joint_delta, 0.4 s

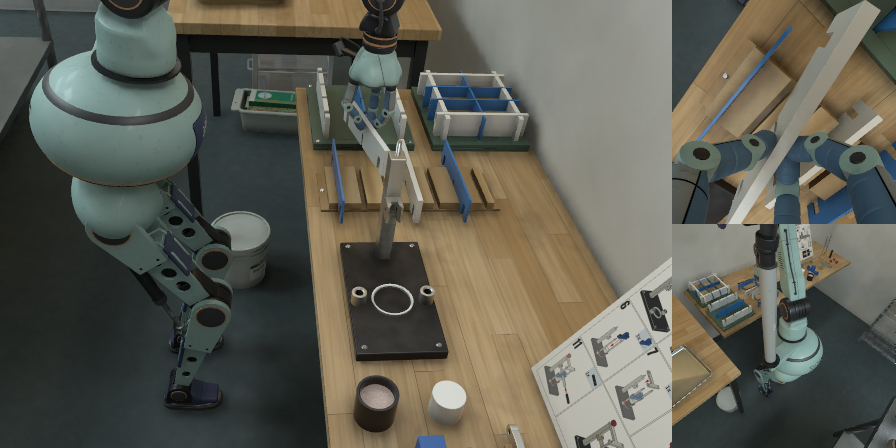R joints 21 22 116 3 36 -33, 389 -157 922, -2 -1 -100, 98 18 -2, 4, tips 0 -14 146, 7 6 144, -3 6 145. Torso joints 280. Base. Camera 155 -1203 1556, 14 76 -64, 99 -12 7

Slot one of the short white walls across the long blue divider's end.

R416496506454509352522t500526483i474483477m528481473 B500500500
